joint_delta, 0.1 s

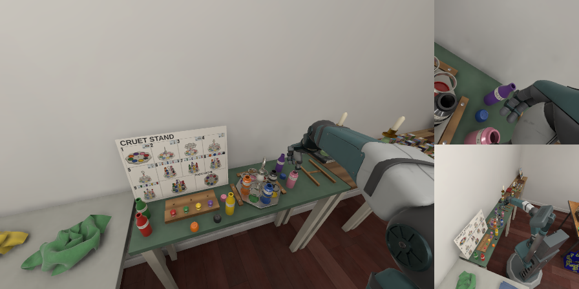R joints -13 14 89 45 -11, 608 133 134, -6 -14 -99, 92 37 -11, 43, tips 15 18 124, 24 76 125, 6 76 125. Torso joints 399. Base. Camera 19 214 571, 74 38 -55, 46 -89 0

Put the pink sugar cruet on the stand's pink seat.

R510516498495458500t500500500i500500500m500500500 B500500500
